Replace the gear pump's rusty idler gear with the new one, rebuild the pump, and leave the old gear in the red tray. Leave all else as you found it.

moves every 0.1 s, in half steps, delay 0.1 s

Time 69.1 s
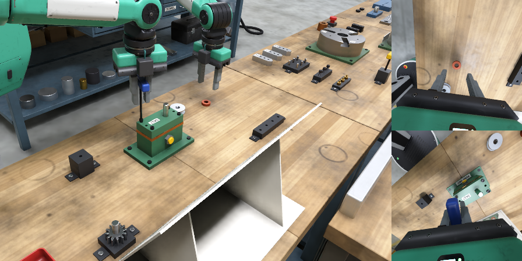C536 R472605426500600499586500551017e400536369 L517627493500600500575500434050e462560567

R496500501502392499500
R496500499502394499500
R496500499500392500500e508528491
R496500499500394500500
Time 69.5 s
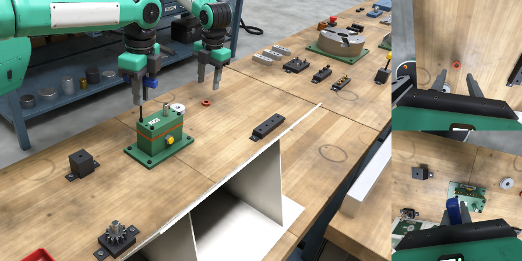C536 R472605426501600499525500597017e402542366 L517627493500600500575500434050e462560568

R496500501500394500500
R496500499501392502500
R496500499503392501500
R496500499503392501500e506522494
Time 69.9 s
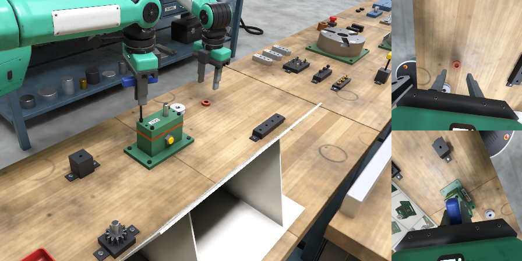C536 R472605426501600499449501586017e403547364 L517627493500600500575500434050e462560568

R496500499500394500500
R496500499500394500500
R496500499500394500500
R497500499501392502500
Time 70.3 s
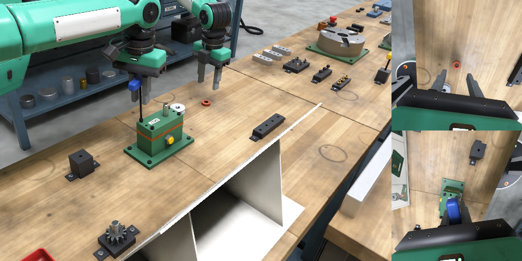C536 R472605426501600500403501524017e404551363 L517627493500600500575500434050e462560568

R497500499501392502500
R497500499500394500500
R496500499500394500500
R497500499500392500500
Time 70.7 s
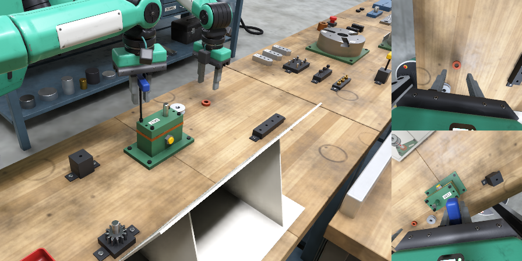C536 R472605426501600500415500448017e405556362 L517627493500600500575500434050e462560568

R497498499500392500500
R497498499502394499500e504514501
R497498499502394499500
R497498499500396500500
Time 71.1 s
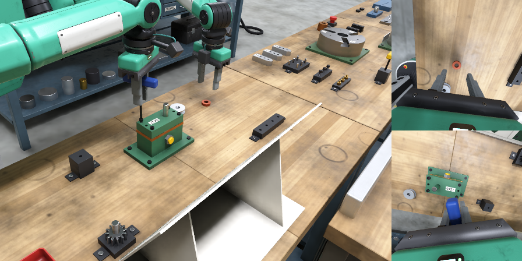C536 R472605426501600500477500403017e406559361 L517627493500600500575500434050e462560568

R497500499500410500500
R497498499500434500500
R497490499499478498500
R497482499499518498500
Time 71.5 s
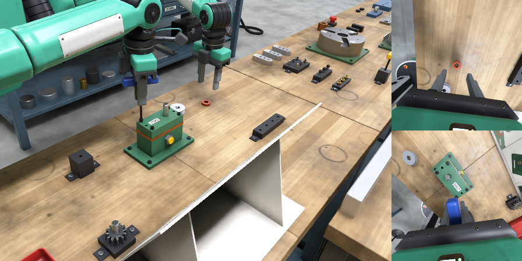C536 R472605426500600500541500409017e406562361 L517627493500600500575500434050e462560568

R496474499500538500500
R496472499500546500500
R498464501500564500500
R498456501500586500500
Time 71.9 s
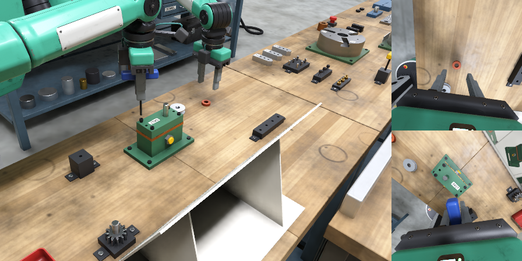C536 R472601426501600500520500402017e406559362 L517627493500600500575500434050e462560568

R503464503500598500500e497466516
R508480504500602500500e500472519
R513492506500602500500
R515498508502604499500
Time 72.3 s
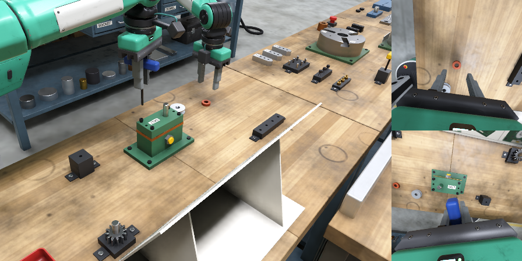C536 R473594427500600500454500411017e405552364 L517626493500600500575500434050e462560568

R515500508501604497500
R515498508499606498500
R513498508500604500500
R513500508500606500500
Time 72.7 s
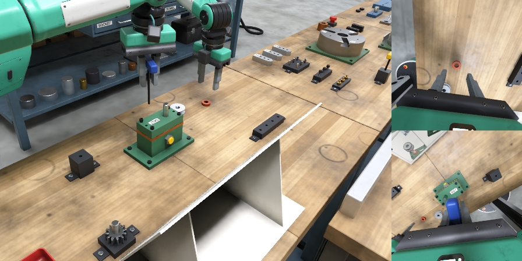C536 R477594428501600500405501469017e406550369 L517627492500600500575500434050e462560568

R515500508500606500500e505486528
R515500508500604500500e505484530
R514498506499606498500
R515500508499606498500
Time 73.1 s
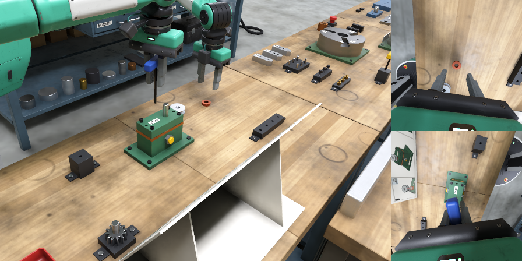C536 R481595430500600500410500545017e407546374 L517627493500600500575500434050e462560568

R515500508501604497500
R515498508502606499500
R513498508500604500500
R514500506500604500500
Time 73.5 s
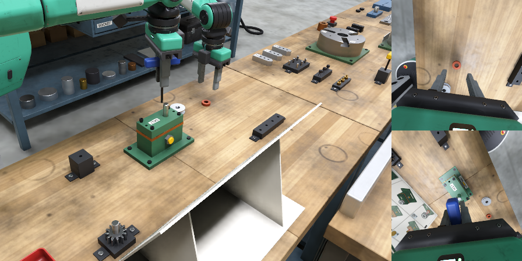C536 R485595432501600500468500595017e408544379 L517627493500600500575500434050e462560568

R515500508500604500500
R515498508500604500500
R513498508500606500500
R513500508499606498500e506492540
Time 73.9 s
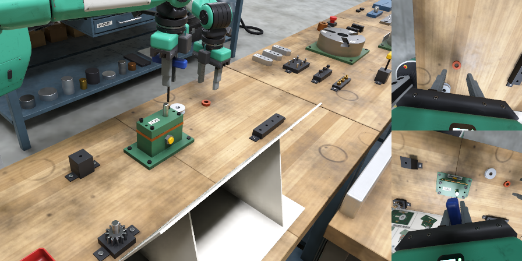C536 R489595434500600500543500590017e409543385 L517627493500600500575500434050e462560568

R515500508499606498500
R515498508500604500500
R513500506500600500500
R512500505500592500500
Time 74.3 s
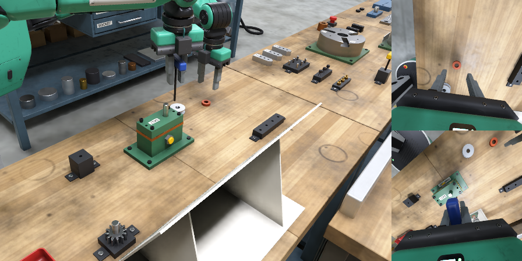C536 R493596436501600500594499534017e410541392 L517627493500600500575500434050e462560568

R508498504500570500500
R505498503500546500500
R501498502500524500500
hold
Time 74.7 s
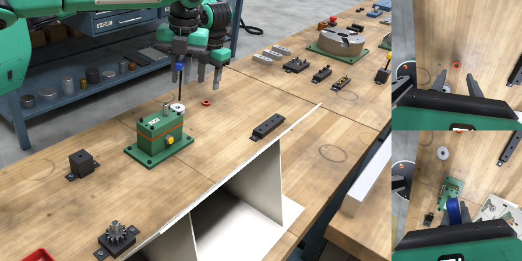C536 R495596437500600500598500481017e410541397 L517627493500600500575500434050e462560567

hold
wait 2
R496498499
hold
R493498498
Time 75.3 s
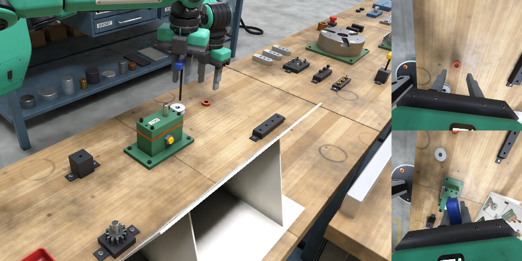C536 R495596437500600500598500478017e411541397 L517627493500600500575500434050e462560567

hold
hold
hold
hold
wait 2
